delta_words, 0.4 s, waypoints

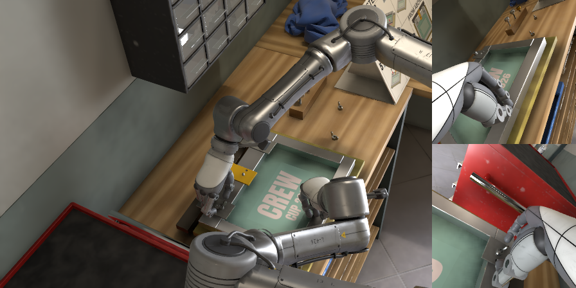R -104 1047 778, -1 100 0, -60 0 -80, 21, tips 15 25 122, 17 77 123, 7 47 80, -11 43 72. L 136 1048 734, 0 100 1, 36 1 -93, 0, tips 18 -46 133, 24 -56 134, 6 -58 134, -11 -61 131. Base. Camera 1926, -8 73 68, 99 11 0

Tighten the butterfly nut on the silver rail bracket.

R left 1 down 4 away 1 tipaway 0 close 4t500504500i500496500r500500500 L left 1 down 11 near 2 tipnear 1t499502500i500499500m500499501r500499500 B500500500
